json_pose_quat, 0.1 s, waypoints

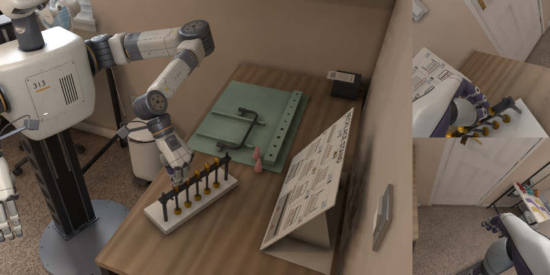R 441 -299 242, 0 0 -100, 91 -41 0, 96, tips 15 -12 123, 21 106 124, 4 106 125, -13 107 122, -28 104 102. L 570 72 159, 2 0 -100, -100 8 -2, 0, tips 15 -42 125, 24 -53 125, 6 -49 125, -10 -41 60, -21 -40 54. Base. Camera 1135 -402 897, -54 57 -62, 73 68 -1
{"right": {"position": [0.441, -0.299, 0.242], "rotation": [0.002, 0.840, 0.542, -0.001], "gripper": 0.096, "thumb": [0.015, -0.012, 0.123], "index": [0.021, 0.106, 0.124], "middle": [0.004, 0.106, 0.125], "ring": [-0.013, 0.107, 0.122], "little": [-0.028, 0.104, 0.102]}, "left": {"position": [0.570, 0.072, 0.159], "rotation": [0.006, -0.677, 0.735, -0.007], "gripper": 0.000, "thumb": [0.015, -0.042, 0.125], "index": [0.024, -0.053, 0.125], "middle": [0.006, -0.049, 0.125], "ring": [-0.010, -0.041, 0.060], "little": [-0.021, -0.040, 0.054]}, "base": [0.000, 0.000, 0.000]}

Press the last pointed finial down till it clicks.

{"right": {"position": [0.443, -0.299, 0.241], "rotation": [0.002, 0.840, 0.542, -0.002]}, "left": {"position": [0.569, 0.075, 0.167], "rotation": [0.000, -0.676, 0.737, 0.002], "thumb": [0.015, -0.047, 0.123], "index": [0.023, -0.051, 0.125], "middle": [0.006, -0.046, 0.124], "ring": [-0.010, -0.041, 0.059]}}
